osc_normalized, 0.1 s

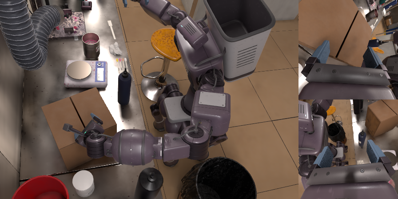R 460 -196 503, -6 86 -50, 100 5 -4, 94. L 755 328 301, 17 -79 -59, -70 -51 49, 94. Camera 729 860 1274, -22 -53 -82, -97 22 12

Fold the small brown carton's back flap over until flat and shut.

[0.000, 0.000, 0.000, 0.000, 0.000, 0.000, -1.00, -0.027, 0.018, 0.096, 0.000, 0.000, 0.000, -1.00]
